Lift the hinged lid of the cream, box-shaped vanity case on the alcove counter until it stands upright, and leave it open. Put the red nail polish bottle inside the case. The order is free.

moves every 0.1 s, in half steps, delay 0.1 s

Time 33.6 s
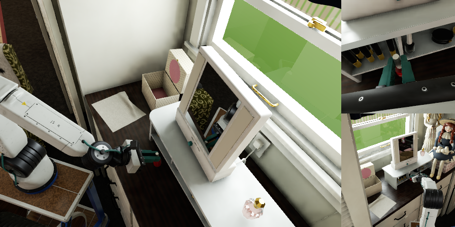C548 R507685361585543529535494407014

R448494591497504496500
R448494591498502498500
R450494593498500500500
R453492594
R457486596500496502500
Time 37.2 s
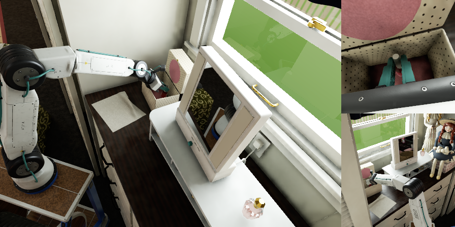C548 R517697466565570529540500408014

R511536506
R507526503
R502518500
hold
R500502500
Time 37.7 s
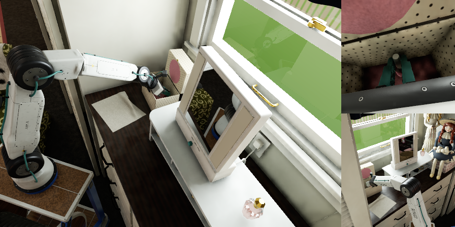C548 R519705467565570529540500408014

hold
hold
R500502500500500502517
hold
hold
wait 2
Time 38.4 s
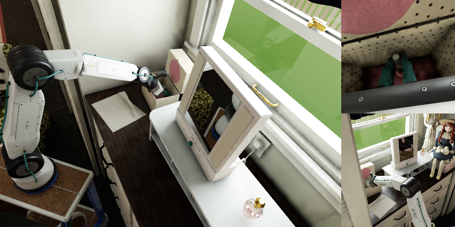C548 R519705467565571529540500408030

hold
R496492499
R489482496
R478466490
R469448486500500498500
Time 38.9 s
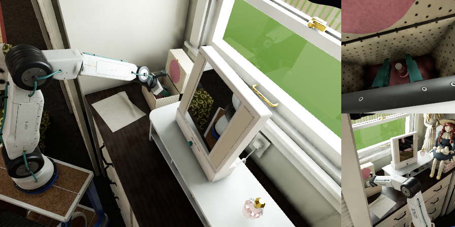C548 R517702467565571529540500408031

R460434481
R451428479500500498500
R445422476501500496500
R443418476503500493500
R447424477503500495500
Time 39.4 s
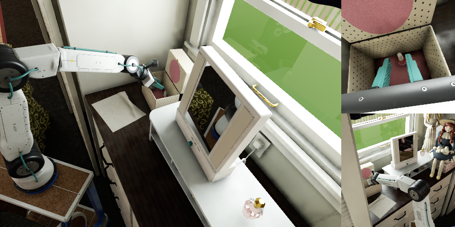C548 R506685461567569529540500408031

R456436480501500496500
R469454486
R480472492
R491486496502500500500
R496494499
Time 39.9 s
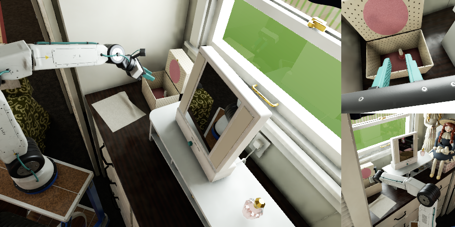C548 R495670457569566530540500408031

hold
hold
hold
hold
hold
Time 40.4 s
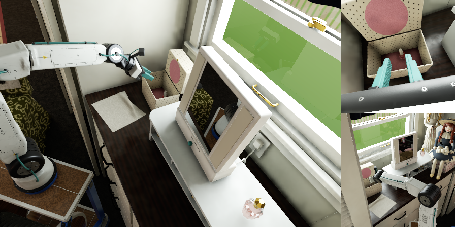C548 R495669457569566530540500408031

hold
hold
hold
hold
hold
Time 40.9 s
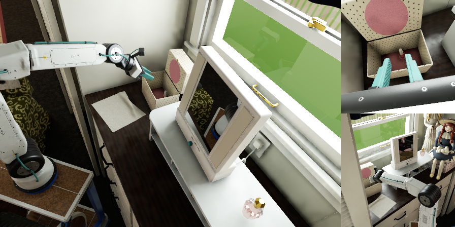C548 R495669457569566530540500408031

done
